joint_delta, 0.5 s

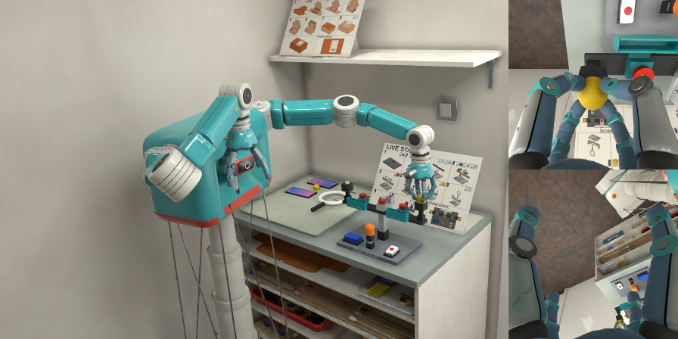R joints 87 62 -38 127 123 -112 4, 285 -209 487, 0 0 -100, 0 100 0, 126, tips 0 -73 123, 72 0 123, 0 72 123, -72 0 123. L joints 83 44 -93 46 106 -75 48, 612 342 227, 1 0 -100, -85 -52 -1, 24, tips 0 18 122, 19 0 123, 0 -20 123, -19 0 123. Torso joints 600. Base. Camera 1040 -1264 961, -53 78 -34, 84 53 -11

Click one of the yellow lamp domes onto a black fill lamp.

L518512508511500478504518t500510501i510500500m500491500r490500500 B500500500
